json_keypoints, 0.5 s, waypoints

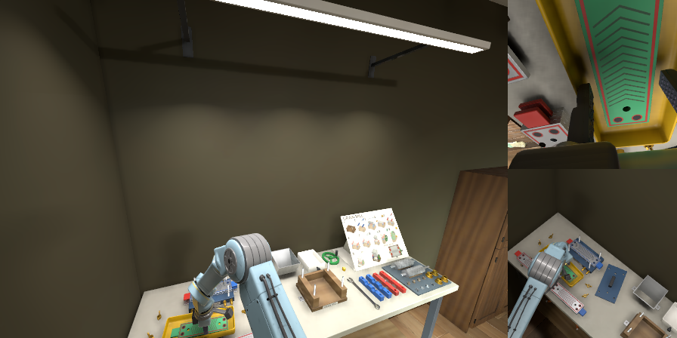R 571 190 30, 0 -1 -100, 100 -9 0, 59. Base. Camera 29 158 773, 94 -27 -21, -28 -96 0
{"arm": {"points": [571.4, 190.4, 150.5, 531.4, 193.3, 30.6, 610.2, 185.9, 30.3]}, "base": [0.0, 0.0, 0.000]}

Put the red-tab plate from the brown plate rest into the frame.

{"arm": {"points": [531.3, 226.4, 174.6, 485.9, 228.5, 54.8, 575.8, 222.7, 54.5]}}
